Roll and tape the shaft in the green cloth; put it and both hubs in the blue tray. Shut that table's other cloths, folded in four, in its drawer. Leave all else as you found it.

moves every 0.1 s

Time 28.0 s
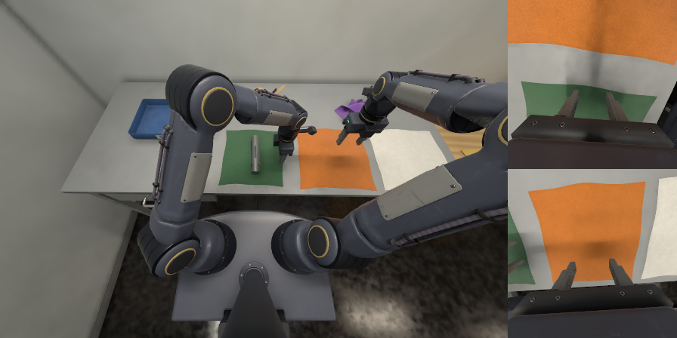C564 R590630338500600500600500500062e582534269 L532656340499600500500500400050e481551303 E500563

L499509499
L499508499
L499506499
hold
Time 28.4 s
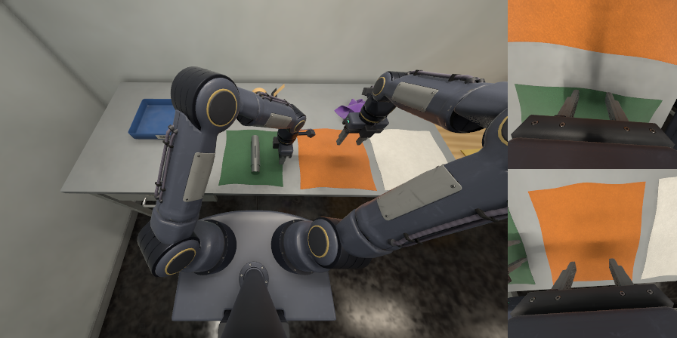C564 R590630338500600500600500500062e582534269 L532660340499600500500500400050e482553304 E500563

L499501499
hold
hold
L499502499
hold
L499503499
hold
hold
L499502499500500500497
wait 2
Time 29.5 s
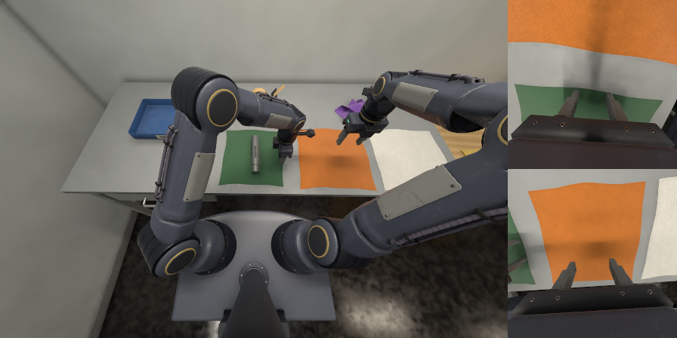C563 R591630338500600500600500500062e582534270 L532660340500600500500500400047e483553304 E500563

hold
L499501499500500500497
hold
L499501499500500500497
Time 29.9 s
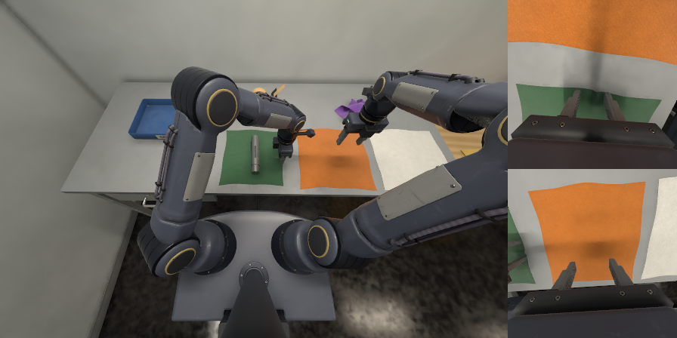C563 R590630338500600500600500500062e582534269 L532660340500600500500500400041e483553304 E500563

hold
L499501498500500500497
hold
L499501499500500500497
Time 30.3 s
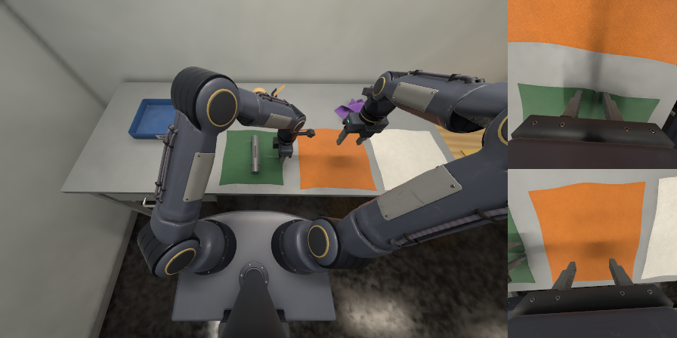C564 R590630338500600500600500500062e582534269 L532660340500600500500500400036e483552304 E500563

hold
L499502499500500500497
hold
L499501498500500500497
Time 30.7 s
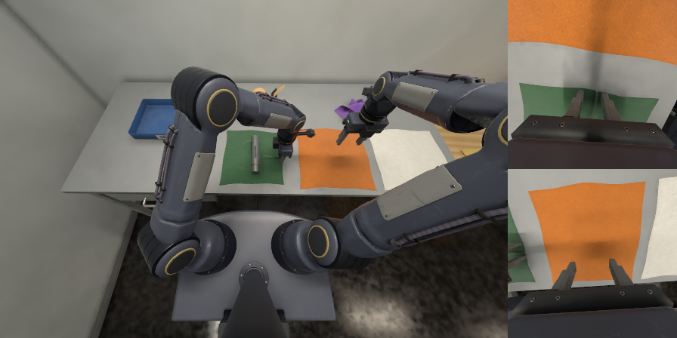C563 R590630338500600500600500500062e582534269 L532660340500600500500500400030e483553304 E500563

hold
L499502499500500500497
hold
L499501499500500500497
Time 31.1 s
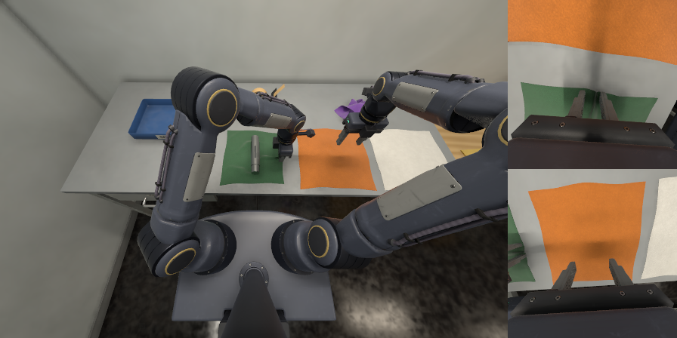C563 R590630338500600500600500500062e582534270 L532660340500600500500500400024e483553304 E500563

hold
L499502499500500500497
L499501499500500500490
L499501498500500500490
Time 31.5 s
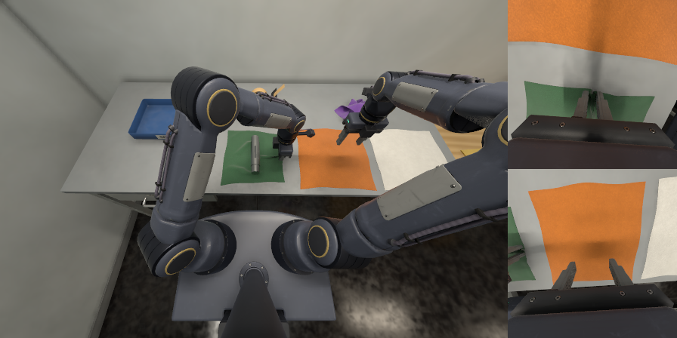C563 R590630338500600500600500500062e582534269 L532660340500600500500500400012e483553304 E500563

L499501498500500500493
L499501499500500500494
hold
hold
hold
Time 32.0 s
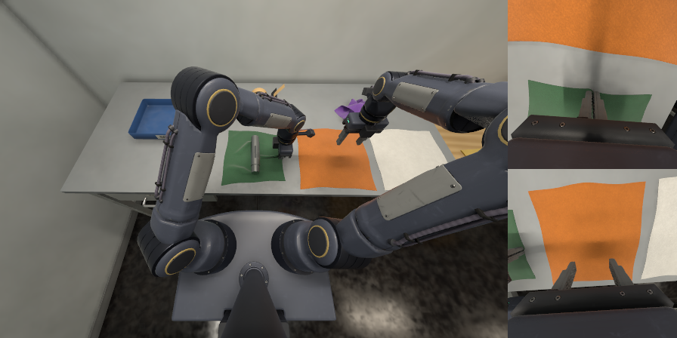C563 R591630338500600500600500500062e582534269 L532660340500600500500500400003e483552304 E500563

L499497499500500498500
L498492499500500496500
L496484499500500493500
L494477499500500491500
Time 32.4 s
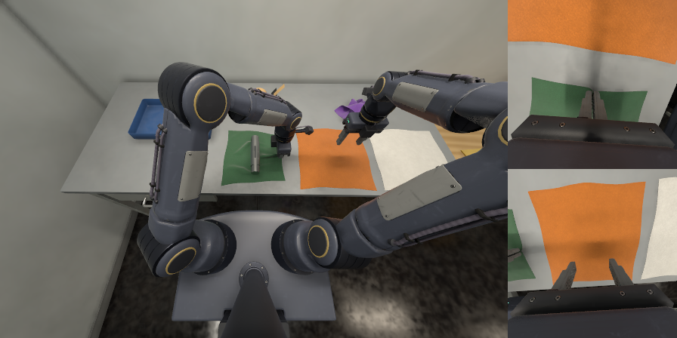C564 R590630338500600500600500500062e582534269 L531656340507600500500500400003e478550303 E500563

L492474499501500489500e465486497
L490475499500500488500
L487477499500500487500
L485478499500500486500
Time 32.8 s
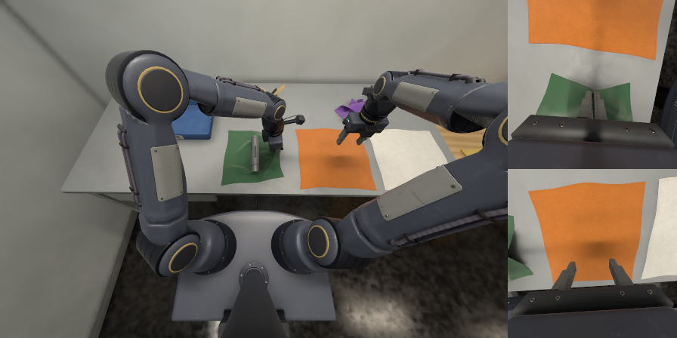C564 R591630338500600500600500500062e582534269 L527645340524597501500501400003e463544301 E500563

L482480499500500486500
L480482500500500486500
L479486499499500486500
L478489499499500485500
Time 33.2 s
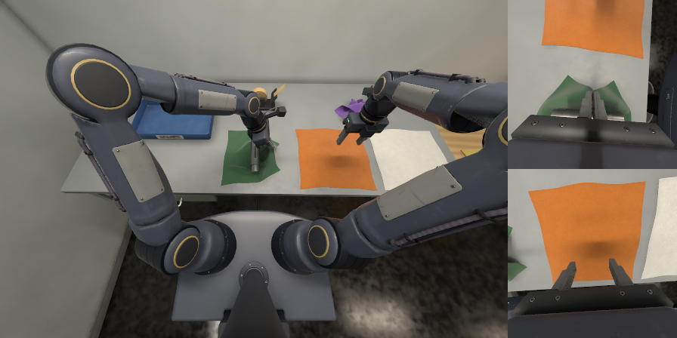C564 R591630338500600500600500500062e582534269 L519639340543590500500500400003e446542299 E500563

L476492499500500484500
L475495499500501484500
L475498499500501483500
L477501500500500482500
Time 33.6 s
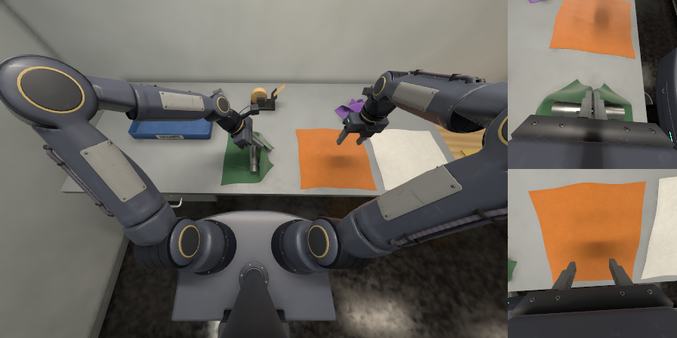C564 R591630338500600500600500500062e582534269 L509637340563577500500500400003e427545297 E500563

L478505499500500482500
L479508499499500482500
L482510499499500482500
L485511500500500482500e453549506
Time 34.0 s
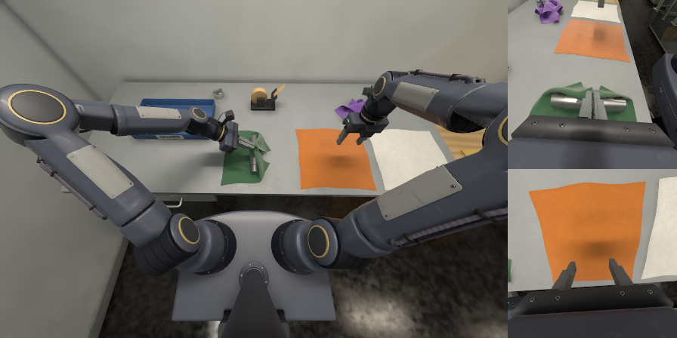C564 R591630338500600500600500500062e583534269 L501641340581559500500500400003e408558298 E500563

L489512499500500482500e457553505
L491512499500500482500
L494510499500500484500
L496508500501500487500
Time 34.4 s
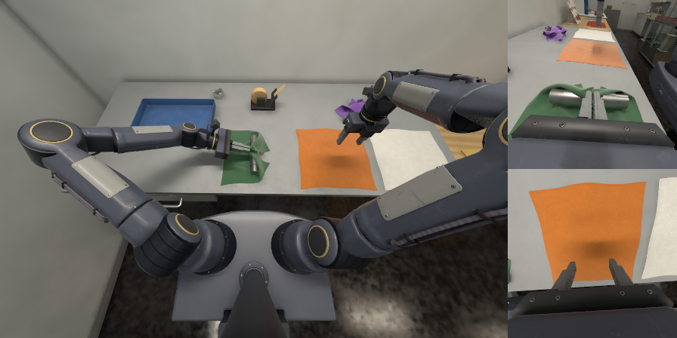C564 R591630338500600500600500500062e583534269 L498645340593537500500500400003e392580300 E500563

L499507500500500492500
L500505499500500495500
L500503499
hold
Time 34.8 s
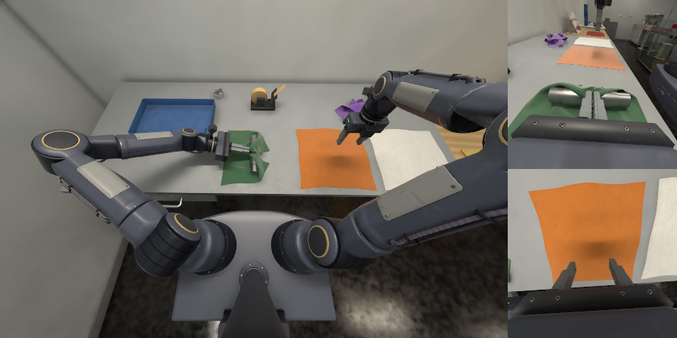C564 R591630338500600500600500500062e583534269 L498647340595531500500500400003e388589300 E500563

L500500499
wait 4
L501500499
hold
hold
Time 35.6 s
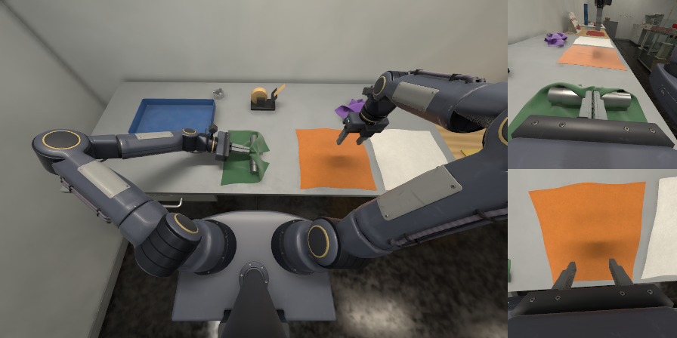C564 R591630338500600500600500500062e583534269 L498647340595531500500500400003e388589300 E500563

hold
R498500499500498500480
R495500498500496500500
R489501498500493500500
R485502497500490500500
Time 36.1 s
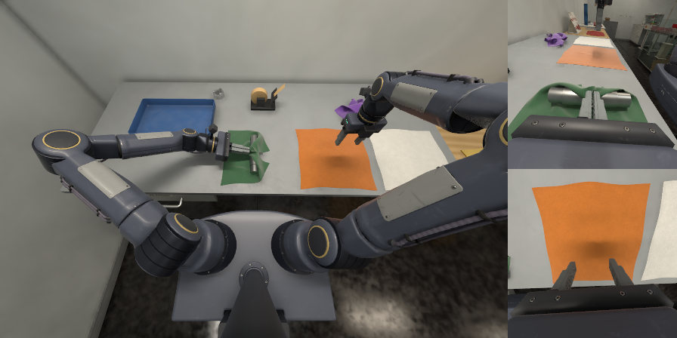C564 R588630338500600500600500506062e582533269 L498647340595531500500500400003e388589300 E500563

R480503496500486500500
R477503496500483501500
R475503496500482501500
R475504496500482500500
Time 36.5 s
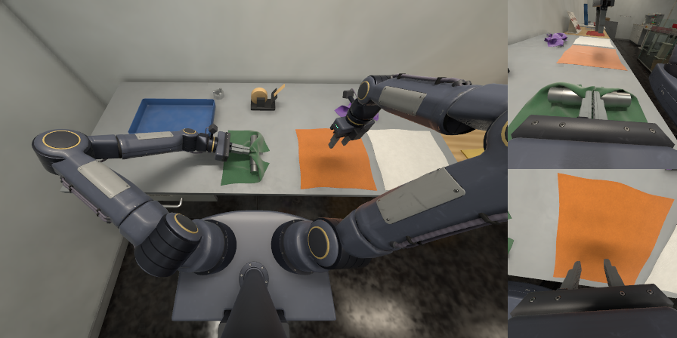C564 R579631336500600500596500528042e582533269 L498647340595531500500500400003e388589300 E500563

R474504495500482500500
R475504495500482500500
R475504496500482500500
R475504496500482500500
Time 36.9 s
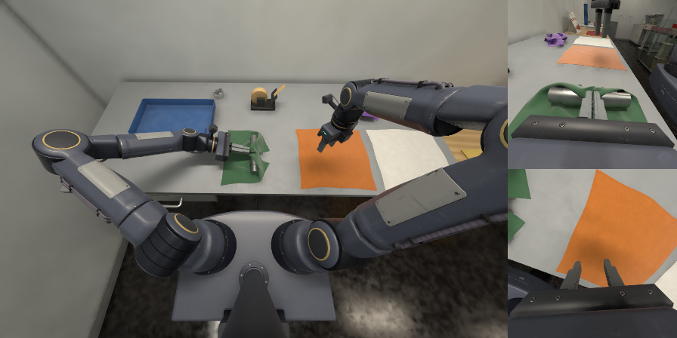C564 R569634335500600500585500552042e581533270 L498647340595531500500500400003e388589300 E500563

R475504496501482500500
R475504495500483501500
R474503495500482501500
R474504496500482500500
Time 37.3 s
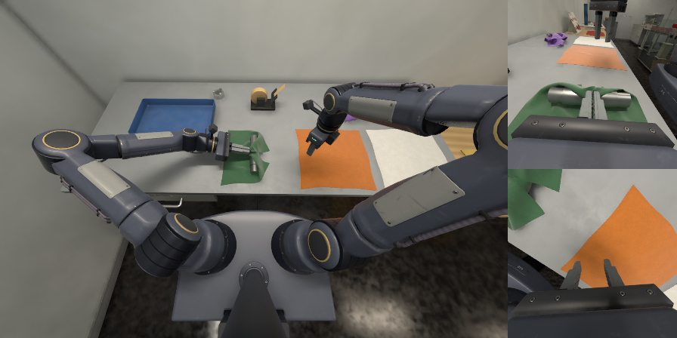C564 R558635333500600500569500573042e580533272 L498647340595531500500500400003e388589300 E500563

R475504496500482500500
R475504496500482500500
R475504495500482500500
R475504495500482500500
